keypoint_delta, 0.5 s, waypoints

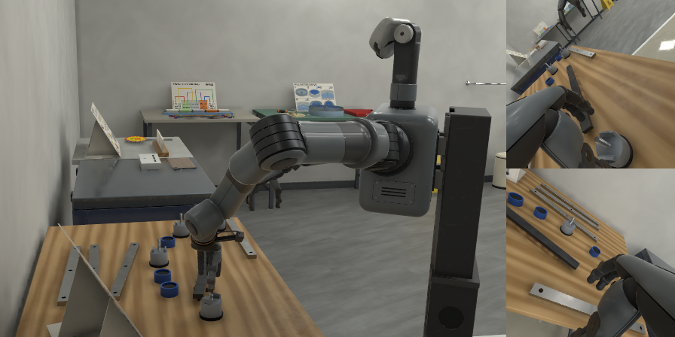R 53 548 1888, 1 100 0, -100 1 0, 75, tips 17 1 123, 28 93 125, 6 93 124, -17 93 121. L -89 607 1384, 0 100 0, 0 0 -100, 76, tips 17 0 123, 28 -93 125, 6 -93 125, -17 -93 121. Base. Camera 712, 1 22 98, 100 -3 0

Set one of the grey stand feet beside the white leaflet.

R500500500t500500500i500500500m500500500r500500500 L499540499497501499497501499t500500500i500500499m500499500r500500500 B500500500
